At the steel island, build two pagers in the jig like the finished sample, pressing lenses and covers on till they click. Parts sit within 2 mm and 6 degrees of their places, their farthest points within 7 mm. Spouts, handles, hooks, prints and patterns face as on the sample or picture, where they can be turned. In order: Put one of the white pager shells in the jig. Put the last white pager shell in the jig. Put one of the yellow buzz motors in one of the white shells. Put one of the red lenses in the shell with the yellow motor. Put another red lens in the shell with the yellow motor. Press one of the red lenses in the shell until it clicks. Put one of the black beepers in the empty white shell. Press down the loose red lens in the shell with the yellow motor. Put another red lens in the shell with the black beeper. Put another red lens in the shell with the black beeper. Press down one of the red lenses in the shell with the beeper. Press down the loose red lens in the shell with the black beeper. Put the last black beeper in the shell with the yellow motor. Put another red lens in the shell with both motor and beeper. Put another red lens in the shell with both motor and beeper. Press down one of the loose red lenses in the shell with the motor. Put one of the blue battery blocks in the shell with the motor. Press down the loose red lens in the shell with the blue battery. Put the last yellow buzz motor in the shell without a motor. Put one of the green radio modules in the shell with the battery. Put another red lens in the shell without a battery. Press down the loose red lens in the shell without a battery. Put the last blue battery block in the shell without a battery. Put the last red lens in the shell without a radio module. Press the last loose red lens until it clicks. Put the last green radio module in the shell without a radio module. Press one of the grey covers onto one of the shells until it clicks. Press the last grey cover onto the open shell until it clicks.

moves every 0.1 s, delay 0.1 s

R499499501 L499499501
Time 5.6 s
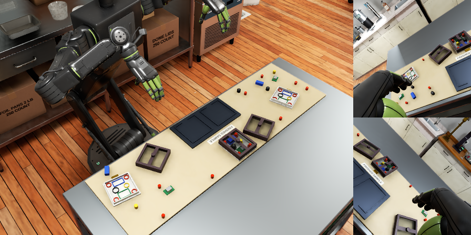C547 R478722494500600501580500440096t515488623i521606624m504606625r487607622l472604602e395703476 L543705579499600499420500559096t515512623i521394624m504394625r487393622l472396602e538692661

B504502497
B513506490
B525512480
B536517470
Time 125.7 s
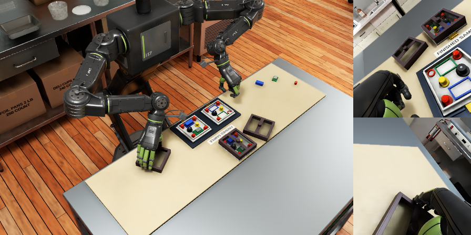C547 R481778459500600500466500406096t515488623i521606624m504606626r488606622l472600605e416715471 L564772543500600499433501575016t517475607i517431608m506456574r490460566l478461559e593707620

L521499516500518500500
L521499516500518500500
L521499516500518500500
L521500516500519500500
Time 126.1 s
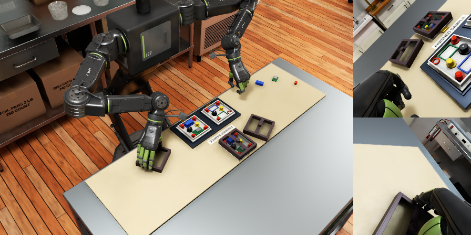C547 R481778460500600500466500406096t515488623i521606624m504606626r488606622l472600605e416715471 L573772550500600499456501590016t517475607i517431608m506456574r490460566l478461559e590708642

L521501516500519500500
L522501516500518500500
L522501516500518499500
L521502516501519499500
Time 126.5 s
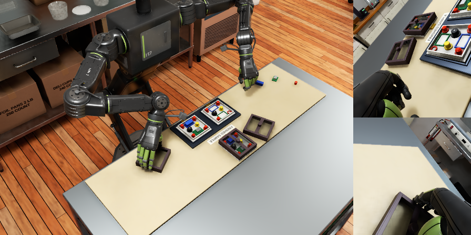C547 R481778460500600500466500406096t515488623i521606624m504606626r488606622l472600605e416715471 L582772557499600499479500598016t517475607i517431608m506456574r490460566l478461559e584710656

L521502516501519499500
L521502516500519499500
L521503517500518500500
L521504517500518500500
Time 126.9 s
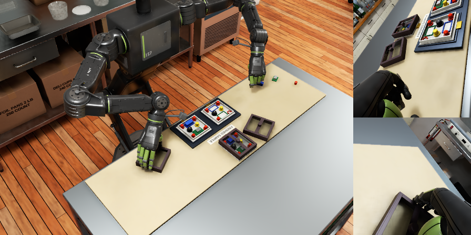C547 R481778460500600500466500406096t515488623i521606624m504606626r488606622l472600605e416715471 L593774565500600500510500599016t517475607i517431608m506456574r490460566l478461559e582711661

L521504516500519499500
L520505515500519499500
L518507514500517500500
L513508510500512500500
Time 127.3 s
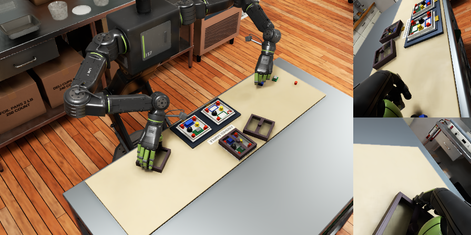C547 R481778460500600500466500406096t515488623i521606624m504606626r488606622l472600605e416715471 L602776571501600500533500594016t517475607i517431608m506456574r490460566l478461559e582711660

L508508506500507499500
L503505503500504499500
hold
hold
